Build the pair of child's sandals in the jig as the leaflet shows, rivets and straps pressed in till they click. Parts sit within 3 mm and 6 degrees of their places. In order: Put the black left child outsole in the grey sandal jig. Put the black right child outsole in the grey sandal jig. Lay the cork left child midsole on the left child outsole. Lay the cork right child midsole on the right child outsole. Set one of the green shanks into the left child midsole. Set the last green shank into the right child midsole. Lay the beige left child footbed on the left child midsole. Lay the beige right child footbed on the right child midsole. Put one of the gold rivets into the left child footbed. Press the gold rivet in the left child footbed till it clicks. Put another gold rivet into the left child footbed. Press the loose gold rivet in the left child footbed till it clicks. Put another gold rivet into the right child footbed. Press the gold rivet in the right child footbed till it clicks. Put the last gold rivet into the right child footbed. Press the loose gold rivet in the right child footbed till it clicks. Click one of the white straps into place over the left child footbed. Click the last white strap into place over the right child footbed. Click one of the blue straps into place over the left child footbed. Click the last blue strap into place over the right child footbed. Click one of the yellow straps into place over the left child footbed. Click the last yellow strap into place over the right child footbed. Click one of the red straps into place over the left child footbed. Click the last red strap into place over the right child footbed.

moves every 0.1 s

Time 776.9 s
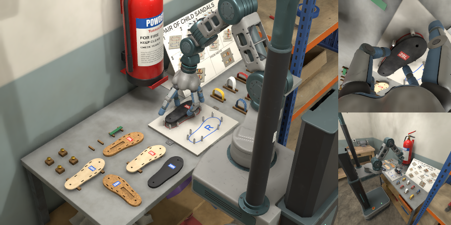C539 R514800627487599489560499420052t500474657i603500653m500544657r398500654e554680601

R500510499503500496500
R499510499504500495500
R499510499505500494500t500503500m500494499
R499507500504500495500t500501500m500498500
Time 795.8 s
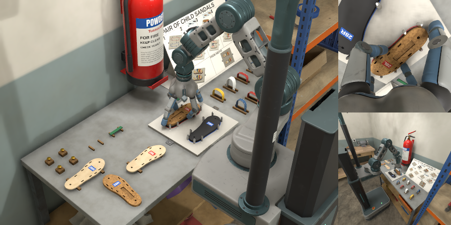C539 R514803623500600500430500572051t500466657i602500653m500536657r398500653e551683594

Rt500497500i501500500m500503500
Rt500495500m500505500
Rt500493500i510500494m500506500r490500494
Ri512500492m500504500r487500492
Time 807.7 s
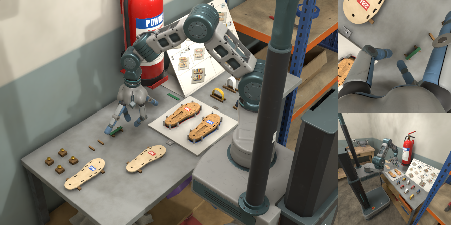C539 R464795601495600494427501568023t500479657i624500638m500521657r376500639e523688588

R455508511500500501500
R471512507
R487514503500501501500
R497509501
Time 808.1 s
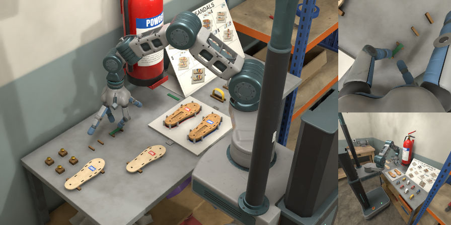C539 R451799604495600493427501568024t500479657i624500638m500521657r376500638e512695591

hold
hold
hold
R501509501
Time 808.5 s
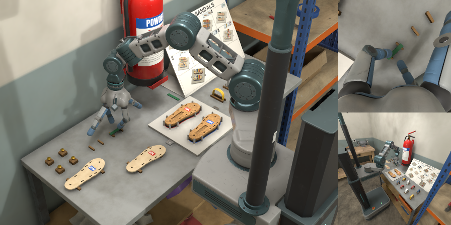C539 R451801604495600494427500568024t500479657i624500638m500521657r376500638e511696591

R502517501500499501500e498512503
R502518501
R502513501
R500511500
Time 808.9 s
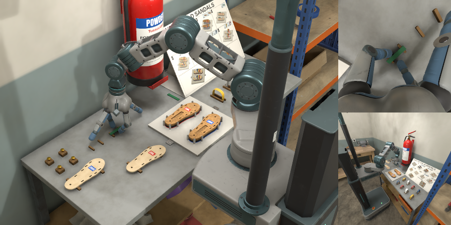C539 R451807605494600494426500568024t500479657i624500638m500521657r376500638e511700592

R500510500t500504500m500495500
hold
hold
Rt500504500m500495500
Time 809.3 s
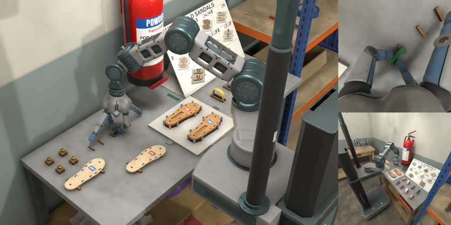C539 R451808605493600494427499568017t500482657i624500638m500518657r376500638e510700592

Rm500495500
Rt500504501
Rt500503501m500496500
Rm500498500
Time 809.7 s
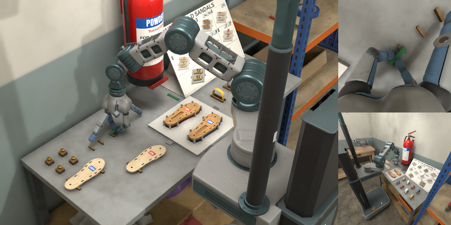C539 R451808605493600494427499568010t500486658i624500638m500515658r376500638e510700592

R501507500t500501499i499500501m500495498
Rt500503497i494500505m500492495r504500503
Ri493500506m500492496r507500506
R501502500t500505498i493500506m500492497
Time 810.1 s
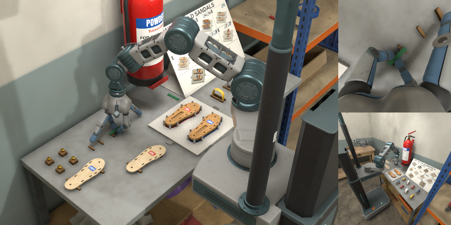C539 R451808605493600494426499568008t500486656i620500642m500513656r379500641e510700592

R501497500t500504499i493500505r507500505
R504490499i493500505r507500505
R510483499t500505498i493500505r507500505
R527483497502500499500i493500505r507500505
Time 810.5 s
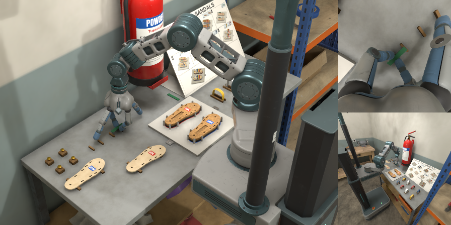C539 R454804605494600494427499568008t500486657i611500648m500513657r388500648e513697591

R543486495503500497500i493500505r507500505
R553488495503500496500r507500504
R556489496503500496500
R557489501504500496500i500500499r502500501
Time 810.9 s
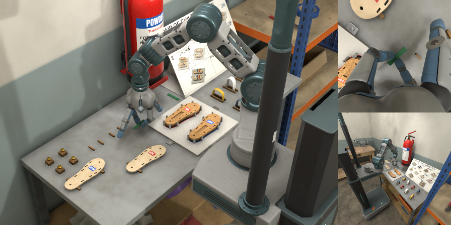C539 R477799603498600499427499568008t500486657i605500652m500513657r396500653e527686587

R557490506504500495500i501500499r502500501e538482492
R555492513505500495500e534487494
R552494520505500494500t500504498i496500502e529489497
R545497528505501494500e521494502
